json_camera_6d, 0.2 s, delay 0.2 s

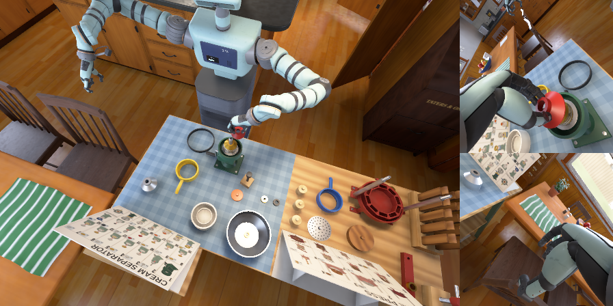R -596 -298 918, -3 46 89, -33 83 -45, 38, tips 13 5 96, 12 74 97, 5 37 62. L 33 -91 839, -3 46 89, 100 10 -2, 20, tips 13 -22 105, 20 -55 106, 6 -54 105. Base. Camera 970, 3 -47 -88
{"right": {"position": [-0.596, -0.298, 0.918], "rotation": [0.942, 0.309, -0.128, -0.333, 0.830, -0.447], "gripper": 0.038, "thumb": [0.013, 0.005, 0.096], "index": [0.012, 0.074, 0.097], "middle": [0.005, 0.037, 0.062]}, "left": {"position": [0.033, -0.091, 0.839], "rotation": [0.095, -0.882, 0.461, 0.995, 0.097, -0.021], "gripper": 0.020, "thumb": [0.013, -0.022, 0.105], "index": [0.020, -0.055, 0.106], "middle": [0.006, -0.054, 0.105]}, "base": [0.000, 0.000, 0.000]}

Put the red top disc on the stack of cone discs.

{"right": {"position": [-0.596, -0.298, 0.918], "rotation": [0.943, 0.308, -0.130, -0.333, 0.830, -0.448], "gripper": 0.038, "thumb": [0.013, 0.005, 0.095], "index": [0.012, 0.074, 0.096], "middle": [0.005, 0.037, 0.062]}, "left": {"position": [0.003, -0.075, 0.844], "rotation": [0.158, -0.873, 0.462, 0.987, 0.153, -0.047], "gripper": 0.005, "thumb": [0.014, -0.035, 0.101], "index": [0.019, -0.046, 0.103], "middle": [0.005, -0.050, 0.104]}, "base": [0.000, 0.000, 0.000]}
